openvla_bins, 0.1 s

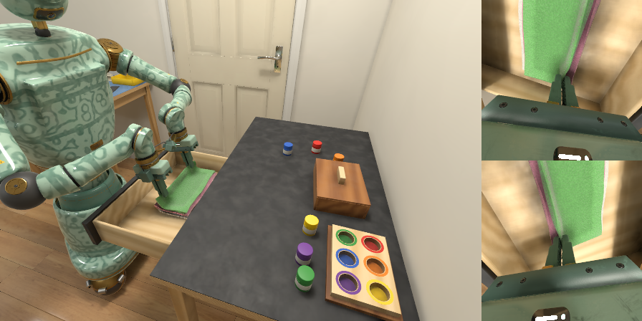R -266 111 806, 19 85 49, 93 0 -36, 4. L -205 16 949, 21 84 50, -93 1 37, 4. Base. Camera 1298, 1 -83 -56

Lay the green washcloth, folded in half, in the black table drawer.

126 130 130 127 129 127 0 126 130 130 128 129 127 0 128 128 128
